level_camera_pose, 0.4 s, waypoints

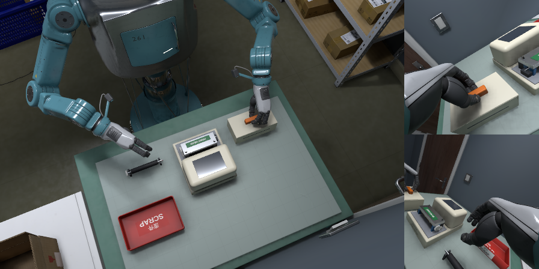R -200 1011 368, 51 86 -3, 64 -40 -66, 31, tips 15 24 124, 21 70 125, 4 70 125. L 175 1086 504, -20 96 -19, -40 10 91, 11, tips 15 -34 124, 21 -59 126, 4 -61 124. Base. Camera 1187, -1 93 38, 100 1 0
R450753342551586497564460434031t500500500i500500500m500500500 L544771376480596481460510591011t500500500i500500500m500500500 B500500500

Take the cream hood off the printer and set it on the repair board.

R447753343551586496556463426031m500500501 L544774376480596481460510591000t502484495i499512496m500504498
